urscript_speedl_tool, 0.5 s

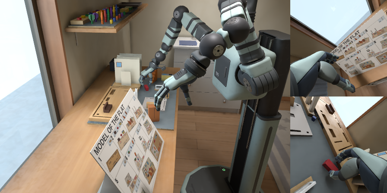R 1 645 1440, 0 100 -1, -97 0 -24, 34, tips 13 16 105, 20 63 105, 5 63 105, -9 34 56. L 82 352 636, 0 100 0, 99 0 11, 81, tips 13 10 103, 18 -89 104, 3 -89 105, -11 -90 102. Base. Camera 1458, -1 46 89, 100 1 0

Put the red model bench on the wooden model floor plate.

speedl(in_tool([0.001, 0.000, 0.015, 0.00, 0.00, 0.02]), a=5) # right
rq_move(147) # right
set_thumb([0.000, 0.000, 0.000]) # right
set_index([0.000, 0.000, 0.000]) # right
set_middle([0.000, 0.000, 0.000]) # right
set_ring([0.000, 0.000, 0.000]) # right
speedl(in_tool([0.000, 0.000, 0.000, 0.00, 0.00, 0.00]), a=5) # left
rq_move(0) # left
set_thumb([0.000, 0.000, 0.000]) # left
set_index([0.000, 0.000, 0.000]) # left
set_middle([0.000, 0.000, 0.000]) # left
set_ring([0.000, 0.000, 0.000]) # left
set_base([0.000, 0.000, 0.000])
